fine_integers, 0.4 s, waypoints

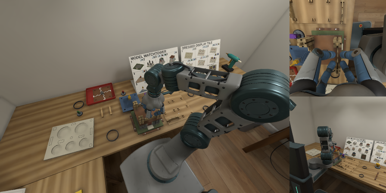R 291 -64 170, 1 1 -100, -62 78 0, 26, tips 0 -22 157, 22 0 157, 0 22 158, -22 0 157. Base. Camera 9 128 705, 57 -30 -76, -46 -89 0
29123,-6435,16994,-10322,29555,39,2581,0,-2245,15698,2206,0,15722,0,2236,15752,-2238,0,15719,0,0,0

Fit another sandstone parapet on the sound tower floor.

27217,-14458,17994,-10360,29632,-43,2589,0,-2254,15697,2276,0,15722,0,2234,15751,-2276,0,15720,23,4,4
